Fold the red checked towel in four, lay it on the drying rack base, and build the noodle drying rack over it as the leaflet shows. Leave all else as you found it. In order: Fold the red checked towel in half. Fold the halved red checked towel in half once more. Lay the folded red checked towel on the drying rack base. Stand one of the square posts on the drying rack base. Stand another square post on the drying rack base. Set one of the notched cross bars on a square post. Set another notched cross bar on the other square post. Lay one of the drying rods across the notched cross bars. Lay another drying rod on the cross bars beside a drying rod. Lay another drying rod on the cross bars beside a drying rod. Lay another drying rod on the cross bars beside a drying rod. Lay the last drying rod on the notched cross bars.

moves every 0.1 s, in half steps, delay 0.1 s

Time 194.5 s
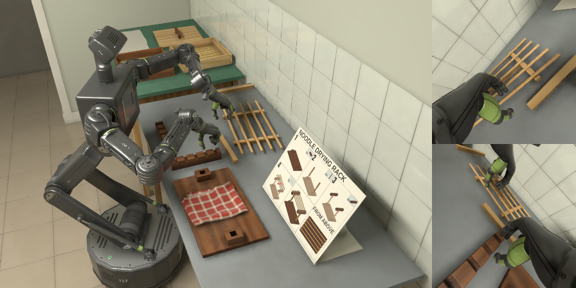C536 R482771619500600503577498563041t515518624i524574625m506575625r490540566l479539559e435736535 L497770671497600505401498489038t515480624i523426625m506427625r490460566l479461559e453718741

R567508568498534498500t500505499i500498499m500497499e557496593 L512500577500462498500
R554510555498528498500t499500500i500501500m500500501 L512502577500464498500
R540506540498522498500t500499500m500501500 L512502577500464500500
R524504524498514500500 L511502575500464500500
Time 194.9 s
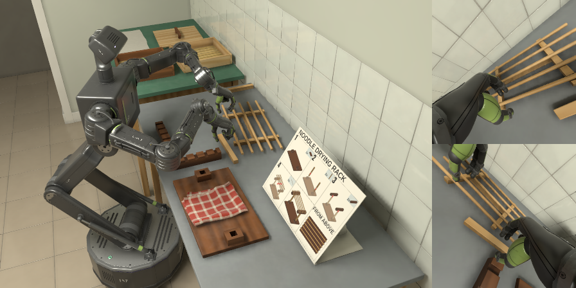C536 R498774636500600501592500540035t515522624i524572625m506572625r490540566l479539559e447736554 L500771691497600503409498459038t515480624i523426625m506427625r490460566l479461559e447719748

R513498511500508500500t500499500 L511498575502462498500
L511500575502462498500
L509500575502464498500e482500518
L511500575500464498500e483498516
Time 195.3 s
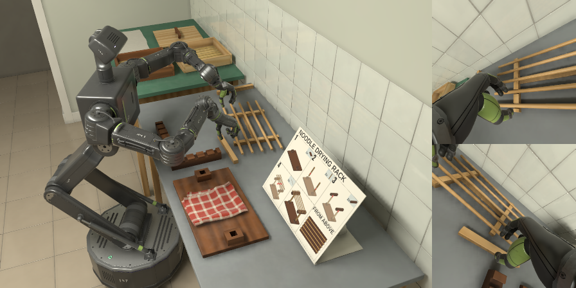C536 R502775639499600500594501533038t515520624i524573625m506574625r490540566l479539559e450736560 L503772708497600502424499435038t515480624i523426625m506427625r490460566l479461559e443720753

L512500577500464498500e485502514
L512502577500464500500e487502511
L511502575500462500500e493504507
R498498498 L511500575502462498500e494502505
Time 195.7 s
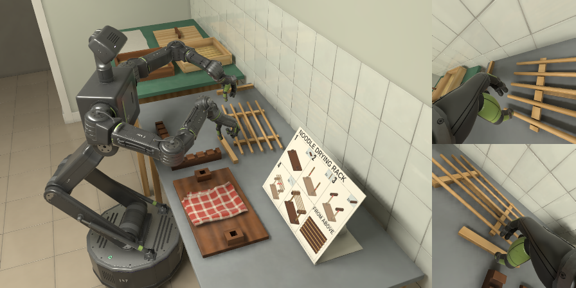C536 R502775639500600500594500533038t515520624i524573625m506574625r490540566l479539559e449736560 L506772722497600501442499419038t515480624i523426625m506427625r490460566l479461559e439720757

L509500575502464498500e494500505
L511500575500464498500
L511500575500464498500
L511500575500464498500
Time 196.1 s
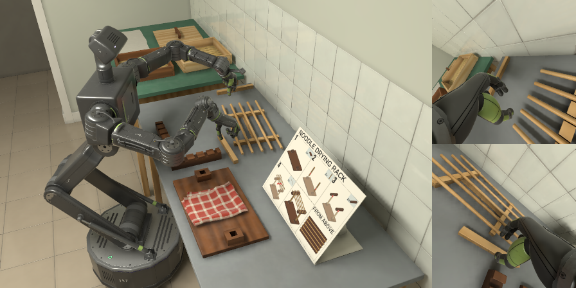C536 R502775639500600500594500533038t515520624i524573625m506574625r490540566l479539559e449736560 L509773742498600501470500405038t515480624i523426625m506427625r490460566l479461559e438721758

L511500575500462498500
L511500575502462498500
L509500575502464498500
L509502575500464498500
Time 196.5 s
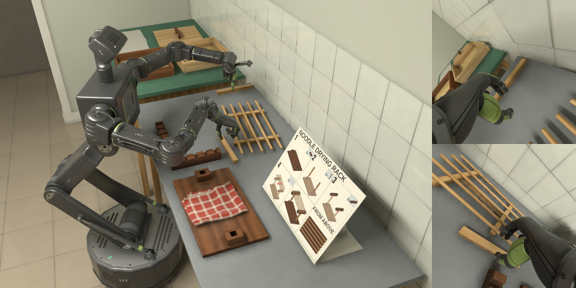C536 R502775639500600500594500533038t515520624i524573625m506574625r490540566l479539559e449736560 L512774758499600500498500400038t515480624i523426625m506427625r490460566l479461559e439722757

L511502573500464498500e530498475
L510500565502468500500
L509498553502474500500
L504500538502480498500
